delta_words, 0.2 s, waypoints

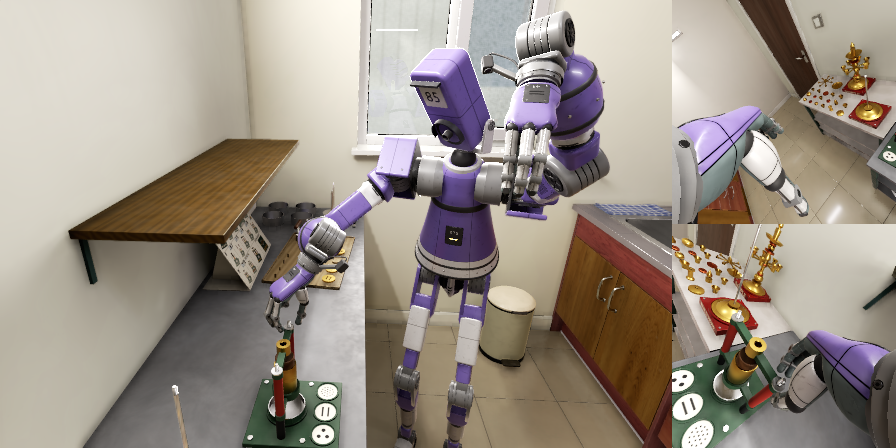R -109 575 784, -2 100 -2, -89 -3 -46, 32, tips 15 23 124, 24 70 125, 7 71 126, -10 40 66. L 272 163 595, 0 100 0, 39 0 92, 96, tips 15 12 123, 21 -106 124, 4 -106 125, -13 -107 122. Base. Camera 783, 0 38 93, 100 0 0

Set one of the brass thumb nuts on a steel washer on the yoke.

R left 1 up 7 away 2 tipaway 0 open 2t500498500i500502500m500500500r500501500 L down 1 tipaway 0 B501500500
